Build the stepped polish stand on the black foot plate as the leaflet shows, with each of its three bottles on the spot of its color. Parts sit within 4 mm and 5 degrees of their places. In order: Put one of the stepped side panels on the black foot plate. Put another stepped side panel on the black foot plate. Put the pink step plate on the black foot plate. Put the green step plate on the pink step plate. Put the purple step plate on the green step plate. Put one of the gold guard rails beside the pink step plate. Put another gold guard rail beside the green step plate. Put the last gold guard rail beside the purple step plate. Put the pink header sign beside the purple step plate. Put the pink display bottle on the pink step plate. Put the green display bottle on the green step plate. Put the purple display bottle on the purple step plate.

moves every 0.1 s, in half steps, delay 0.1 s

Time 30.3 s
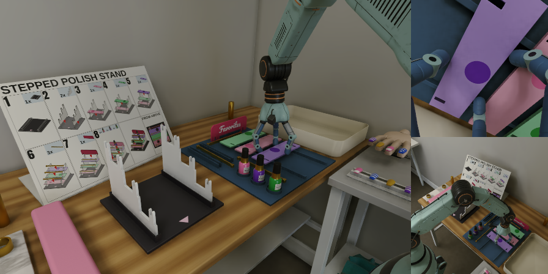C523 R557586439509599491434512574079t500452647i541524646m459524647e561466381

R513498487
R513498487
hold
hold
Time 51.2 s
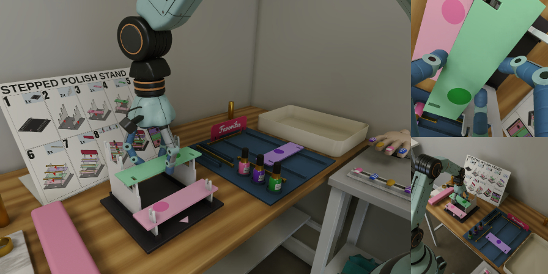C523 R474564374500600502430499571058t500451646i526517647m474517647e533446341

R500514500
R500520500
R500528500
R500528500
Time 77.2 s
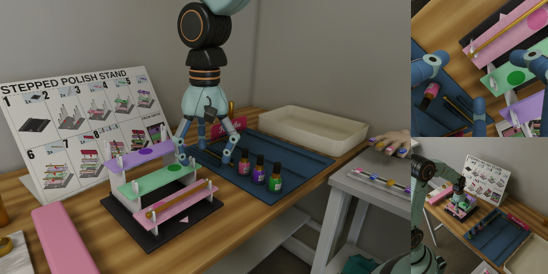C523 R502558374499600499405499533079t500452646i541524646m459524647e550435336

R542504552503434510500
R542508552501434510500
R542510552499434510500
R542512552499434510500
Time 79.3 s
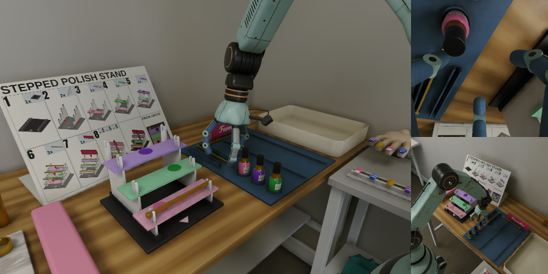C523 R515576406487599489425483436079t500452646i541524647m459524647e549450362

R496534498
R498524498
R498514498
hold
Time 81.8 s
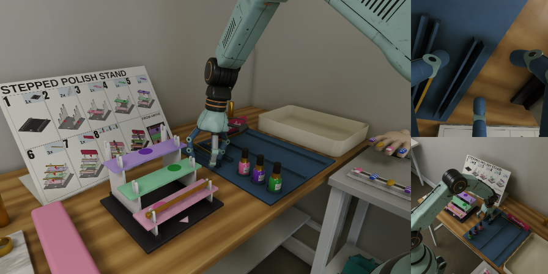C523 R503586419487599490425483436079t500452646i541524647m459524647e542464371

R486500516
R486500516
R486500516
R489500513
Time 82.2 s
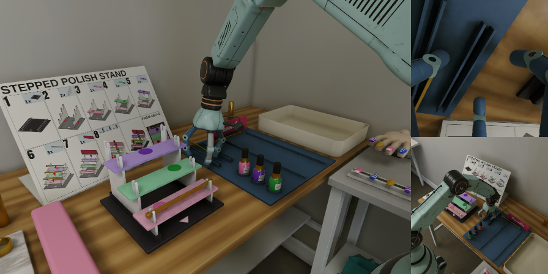C523 R500586423487599490425483435079t500452646i541524647m459524647e540467372

R493500509
hold
hold
hold
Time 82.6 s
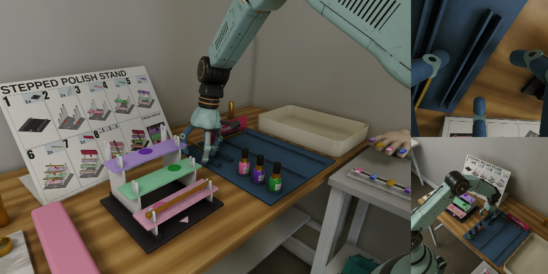C523 R498586424487599490425483436079t500452646i541524647m459524647e540469373

R502484498t500512500i490494500m510494500
R502468502502500500500
R495462531506500495500t500512500i490494500m510494500
R485466562509500489500t500511500i489494500m511494500
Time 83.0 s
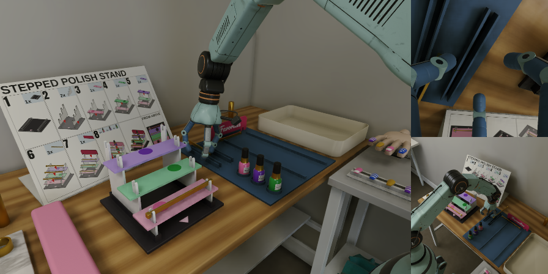C523 R498581425487599491425484435061t500462646i534519647m466519647e540466372

R479476581510500485500t500511500i489494500m511494500
R479482583512500485500t500511500i489494500m511494500
R485488564511500489500t500503500i496497499m504498499
R489494543507500493500t500513495i483490492m517490492
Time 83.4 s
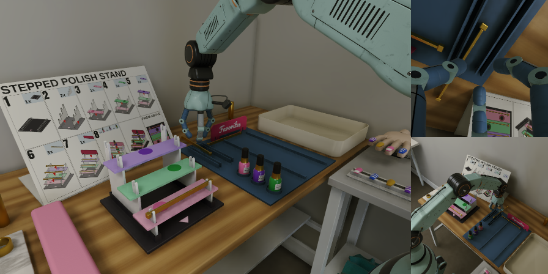C523 R494576442498600499424497435035t500475646i522513647m478513647e537475375

R492498523t500503499i495497498m505497498
R497500508t500514494i482490491m518490491
R500498502502500500500t500498503i504503504m496503504
Rt500505499i494496498m507496498
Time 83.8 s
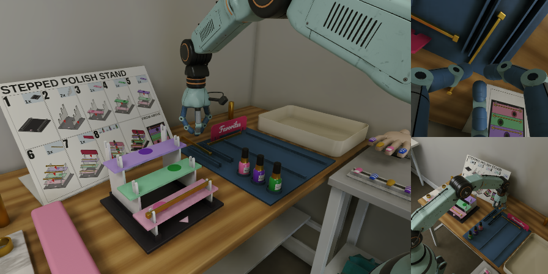C523 R493575446500600501424500435008t500485643i509505641m491505641e535480377

Rt500493504i508504505m492504505
Rt500496502i506504503m494503503
hold
hold
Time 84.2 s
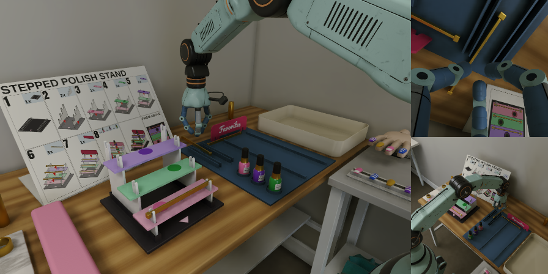C523 R493575446500600501424501435020t500480646i515509646m485509646e535480377

R488518517500502500500i502501501
R478534535500506500500m499501500
R476548537500508500500
R483546528
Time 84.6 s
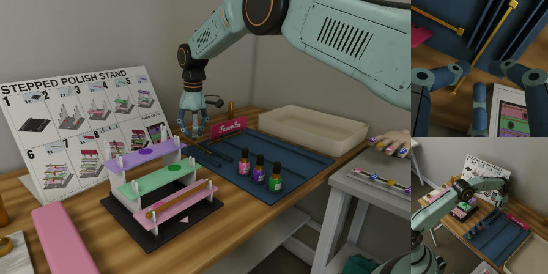C523 R490580451500600501422501437025t500479647i518510647m483510646e534487380

R491538513502502500500
R496528504
R498516500
hold
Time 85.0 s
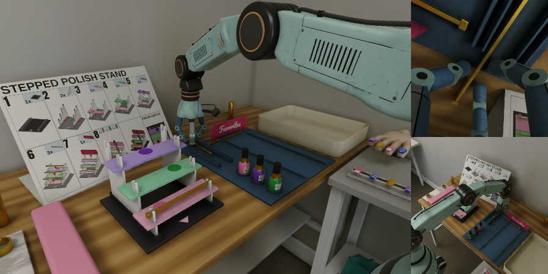C523 R489588454500600502421501438025t500479647i518510647m483510646e532498382

hold
Rt500505500i496497500m504498500
hold
Rt500505500i495497500m504498500
R500502502t500505500i495497500m504497500
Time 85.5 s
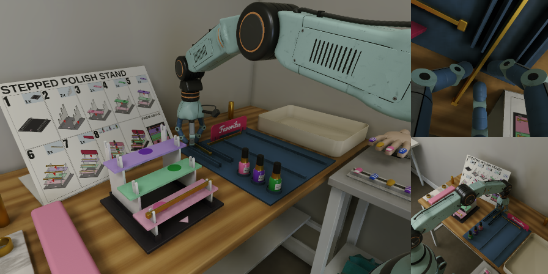C523 R489588454500600502421501438020t500483647i516509647m485509647e532499382

Rt500505500i494497499m504497500
Rt500505500i494497499m504497500
Rt500503498i494497497m504498498
Rt500513493i484490490m516491490
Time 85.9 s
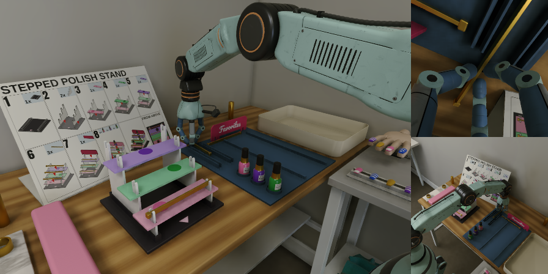C523 R489588454500600502421501438009t500488647i512507647m489506647e532499382

Rt500514492i483490489m517490488
Rt500518490i482488487m518488487
Rt500520488i479487483m520487484
Ri479486483m521486483
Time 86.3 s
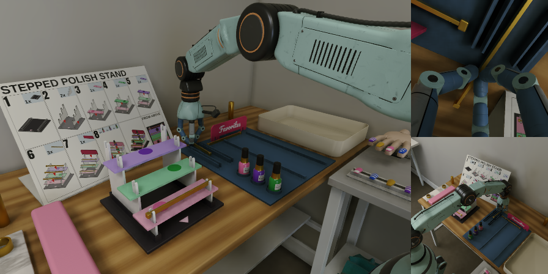C523 R489588454500600502421501438001t500490646i506505644m494505644e532499382

hold
Ri480486484m520487484
Rt500518489m519487485
Ri481487485
hold
R500482500
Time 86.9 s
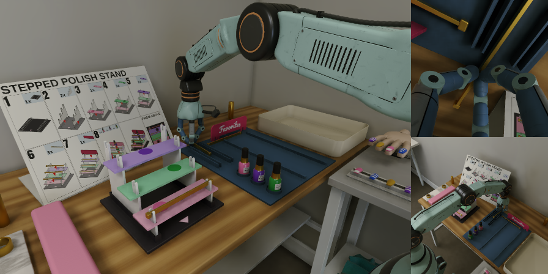C523 R489588454500600502421501438000t500491645i505505644m495505644e532499382

R500454498
R499426492498504500500m518488486
R498408480498510500500
R496404464500518500500
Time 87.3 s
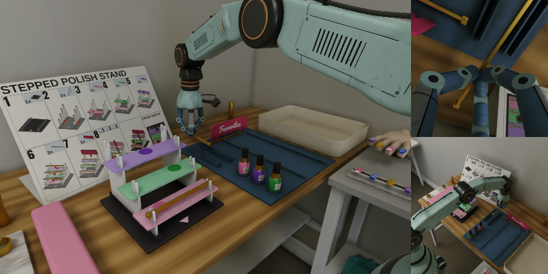C523 R489576453500600501420501440000t500491645i505505644m495505644e533493381

R494410446500526498500i482487486
R492420430498534498500
R491432418498540498500
R492444410498544500500
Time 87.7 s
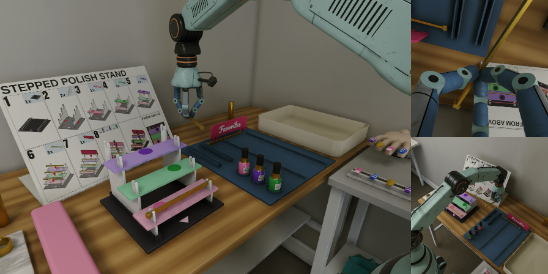C523 R487558440500600502409501459000t500491645i505505644m495505644e534473372

R489454403498548500500
R489464401496550498500
R489472399496550498500
R489478397498550500500t500517490
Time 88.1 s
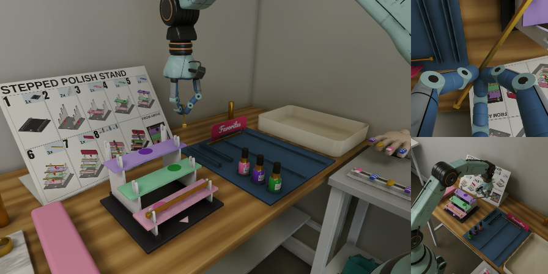C523 R485549422500600501401500489000t500491645i505505644m495505644e537456359

R488482393498552500500
R490486392496552500500
R490492394496552500500
R488502395498554500500
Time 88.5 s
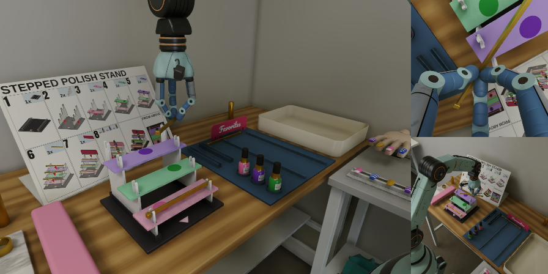C523 R482545396499600499405500531000t500491645i505505644m495505644e540444347

R488514395498552500500
R490532407498546500500
R494552424498538502500
R494558448498528502500
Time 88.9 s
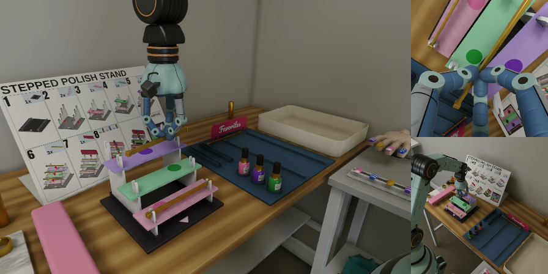C523 R480550375498600499422499563000t500491645i505505644m495505644e542439338

R497550472498514500500
R499532490
R500514500500502500500
R502504502
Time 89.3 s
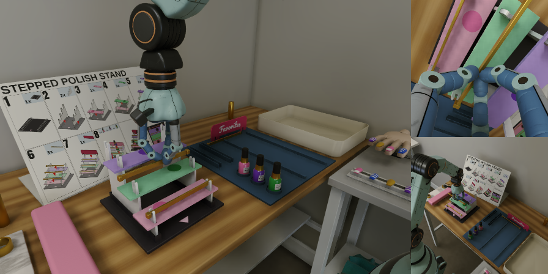C523 R479559369498600499429499570000t500491645i505505644m495505644e539441338

hold
R500500500
Ri482488486
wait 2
R509502509496500498500
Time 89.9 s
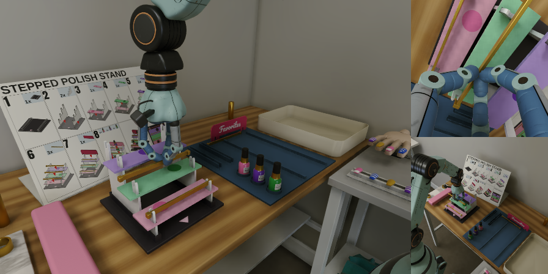C523 R480559369498600499429499571000t500491645i505505644m495505644e539441338

R518504518493500495500
R518504518493500493500
R511502513
R507506507
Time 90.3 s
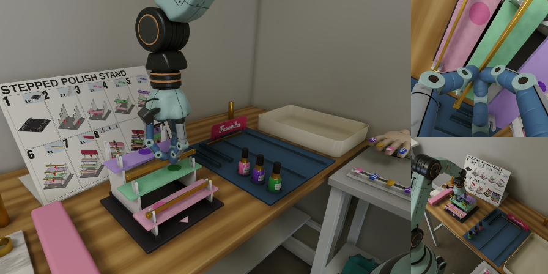C523 R483560372502600495429505570000t500491645i505505644m495505644e538442340

R502508502500500498500
R500510500
R500512500
R500514500
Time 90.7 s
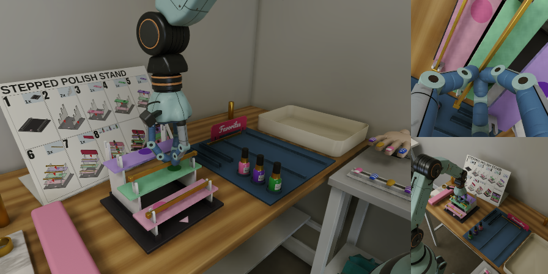C523 R483562373503600495429505570000t500491645i505505644m495505644e537443341

R500514500
R500514500
R500512500
R500508500
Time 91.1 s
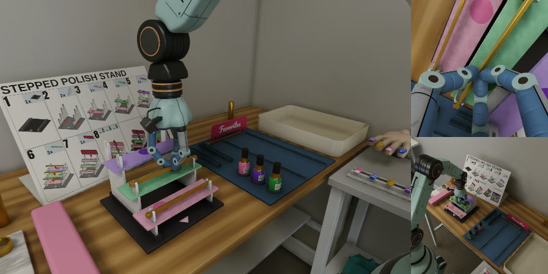C523 R483565373503600495429505570000t500491645i505505644m495505644e536444342

hold
hold
Rt500509496i490493494m510493494
Rt500499500i499500500m501500500
Rt500498500i502501500m498501500
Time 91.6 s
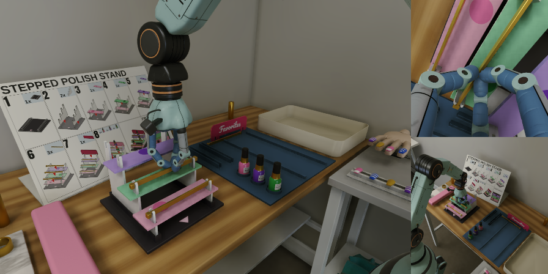C523 R483566373502600495429505570000t500490646i505505644m494505644e536444342

Rt500496500i503502500m497502500
Rt500492500i507503500m493503500
Rt500491500i509503501m492503501
Rt500494501i508503502m492503502
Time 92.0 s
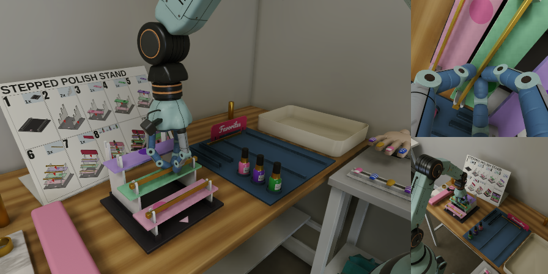C523 R483566373503600495429505570009t500486646i509507644m491507644e536445342

hold
Ri503501501m497501501
hold
hold
R500470502500502500500m499500500
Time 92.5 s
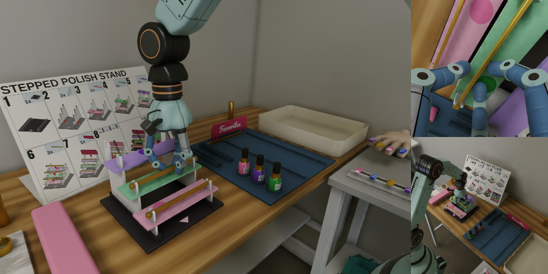C523 R483566373502600495429505570024t500480647i517510646m483510646e536445342

R503440508500508500500
R511428527500528500500
R517436548500550500500
R521456562500562500500
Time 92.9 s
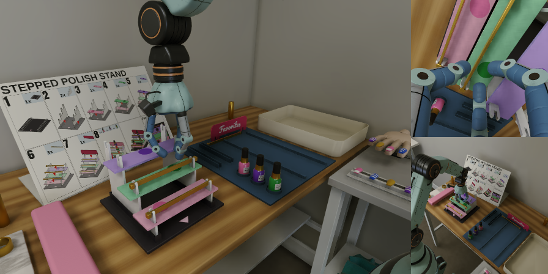C523 R484555375502600495436505577024t500479647i517510646m483510646e540441340

R523476566502568500500
R523490564502568500500
R523498566502570500500
R523504566502570498500
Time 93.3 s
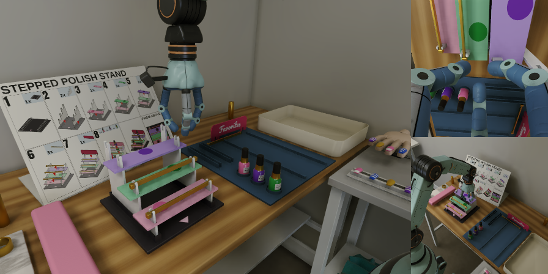C523 R489549389499600495480505598024t500479647i517510646m483510646e545440343

R525508566502568498500
R525510566502568500500
R525512566502570500500
R523514566502570500500
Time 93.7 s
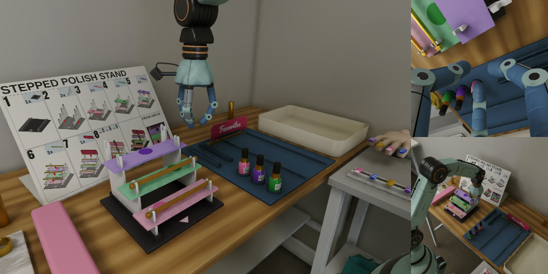C523 R495550404497600497532504595024t500479647i517510646m483510646e545443349

R523516566502570498500
R523518566502568498500
R523520566502568498500
R523520566502568498500
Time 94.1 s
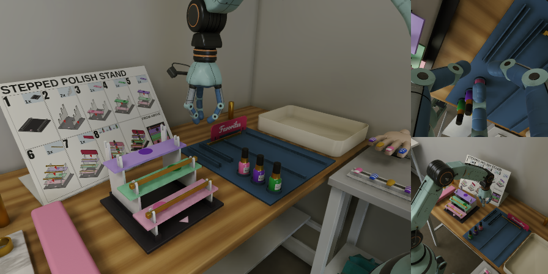C523 R500553418497600499575503566024t500479647i517510646m483510646e545448357

R523520566502570500500
R523522566502570500500
R523524566500570498500
R523524564500568498500
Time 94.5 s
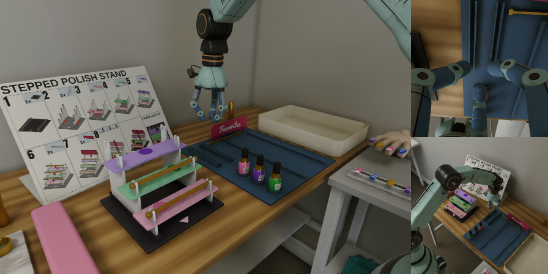C523 R505558433497600501598503519024t500479647i517510646m483510646e545456365

R523524566502568498500
R523524566502568498500
R523526566500568500500
R523526562500566500500
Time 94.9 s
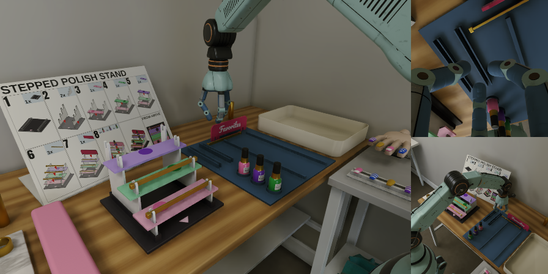C523 R510563447499600501595501468024t500479647i517510646m483510646e545466374

R520524556502562498500
R515518543502546498500
R509512529500530500500
R506506515500516500500
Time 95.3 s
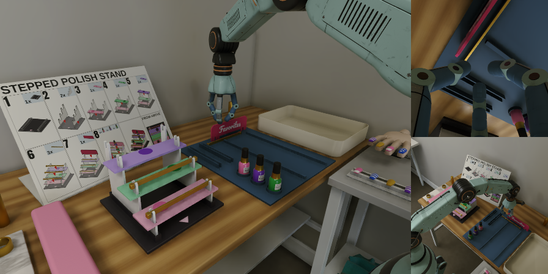C523 R515568459500600501572501430024t500479647i517510646m483510646e546478382

hold
hold
R498500500
hold
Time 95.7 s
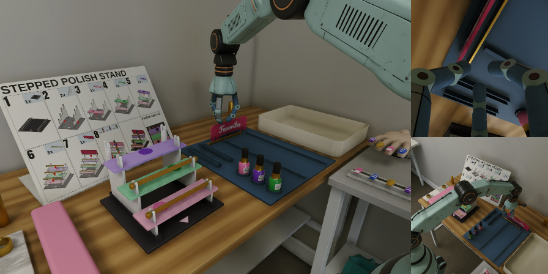C523 R516569461500600501566501425024t500479647i517510646m483510646e546480383

hold
hold
R482506482
R464518466
R464542466
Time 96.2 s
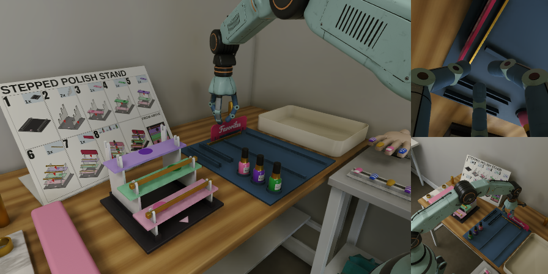C523 R514570460500600501567501426024t500479647i517510646m483510646e546480383

R473564477498498500500
R489570487
R498560496500500502500
R500544500
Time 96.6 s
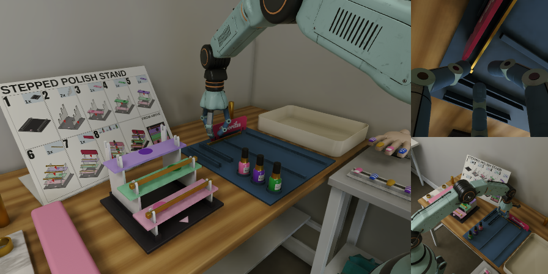C523 R508581454500600500567500426024t500479647i517510646m483510646e542483382

R500530500
R500514500
hold
R500504500
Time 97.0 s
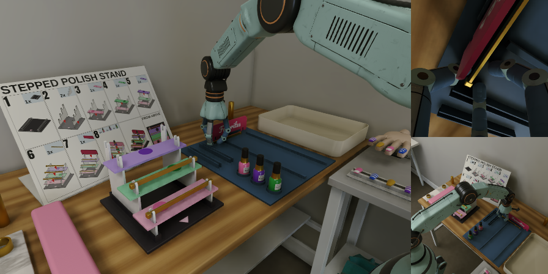C523 R508588454500600501567501426024t500480647i517510646m483510646e541486384

hold
Rt500505500i496498500m503498500
R500502498
R500500498t500505500m504498500
Rt500506499i496497500m504498500
Rt500506499i496497500m504498500
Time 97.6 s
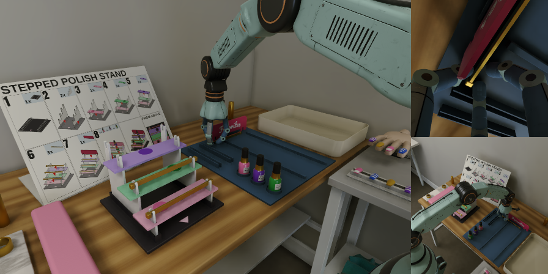C523 R508588454499600501567501426017t500484647i514509646m485508646e541486383

Rt500505500m504498500
Rt500499500i496498500m504497500
Rt500505497i493496496m506495496
Rt500514492i483490489m516490489
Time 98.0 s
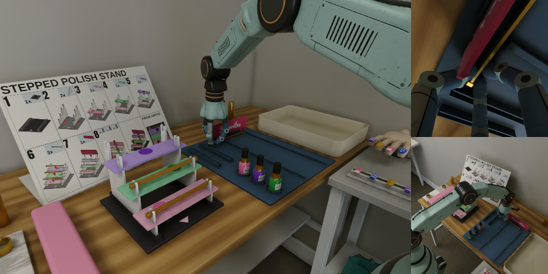C523 R508588454500600501567501426009t500488647i511506647m489507647e541486383

Rt500519489i479487483m520488484
Rt500521486i478486481m521487482
Rt500522486i477485480m523486481
Rt500523485i476484478m524485479
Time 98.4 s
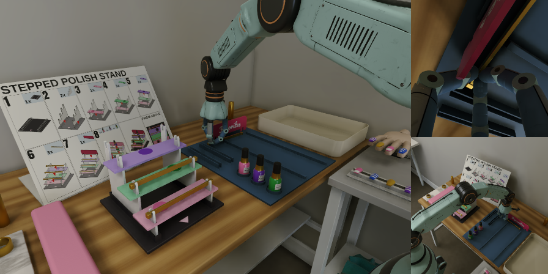C523 R508588454500600501567501426000t500490645i505505644m494505643e541486384

Rt500524483i474483475m526483476
hold
Rt500524483
R500498500t500525483i473482474m527483475
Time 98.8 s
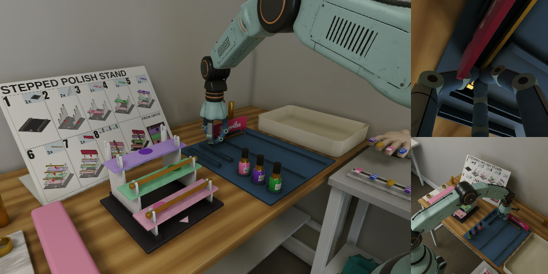C523 R508588454500600501567501426000t500491644i505505643m495505643e541486384

R500484500i473482473m527483474
R500468500
R500466500
R500474500
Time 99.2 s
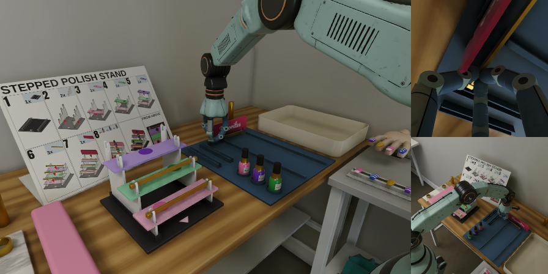C523 R508584454500600501567501426000t500491644i505505643m495505643e542484383

R500486500
Rm527483475
hold
hold
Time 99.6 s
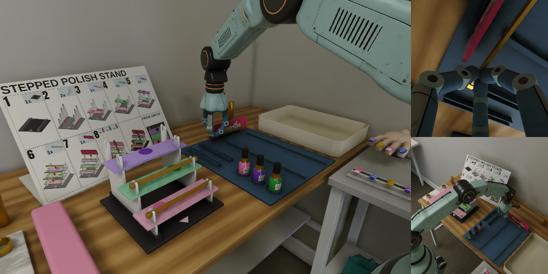C523 R508581454500600501567501426000t500491644i505505643m495505643e542482382

R516500484500482500500i473482474
R534502466502460500500
R547502451502446500500
R554502444502438498500
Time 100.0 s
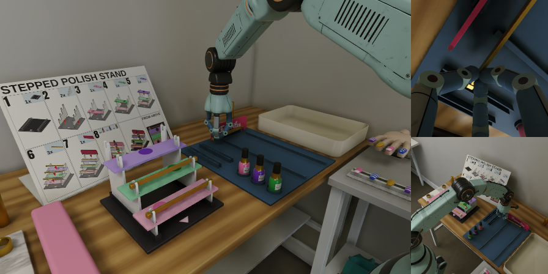C523 R513581449499600502580501440000t500491644i505505643m495505643e543477380

R554500444502434498500
R551500448500432500500
R547500451500432500500
R544500457500432500500
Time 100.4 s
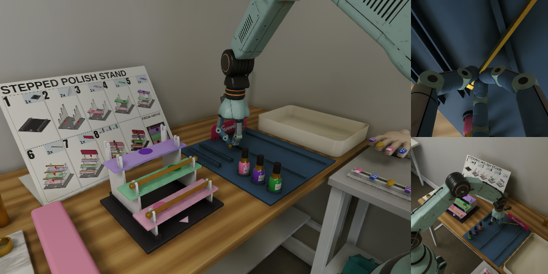C523 R524582437499600503599501486000t500491644i505505643m495505643e548464375

R536500464502432500500
R529502469502432500500
R522504478500432500500
R515510486500434500500
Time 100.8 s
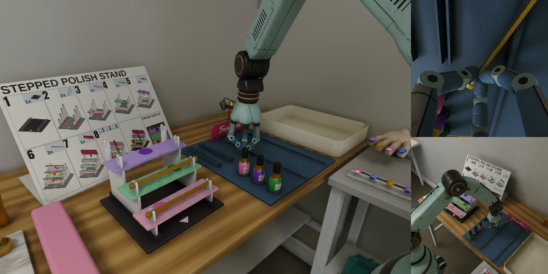C523 R531582430498600504595501530000t500491644i505505643m495505643e552458371

R507518493500444500500
R504524496500456502500
R502526498500476502500
R502524498500492500500
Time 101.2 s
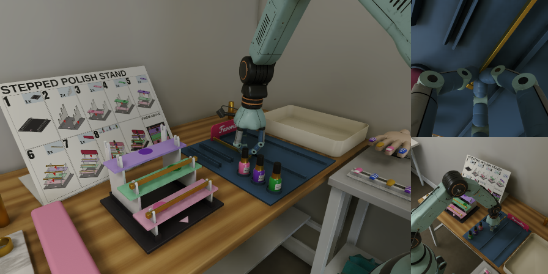C523 R533586428496600502573501568000t500491644i505505643m495505643e553458372

hold
R500504500
hold
R500500500
Rt500519488i479486482m521486483
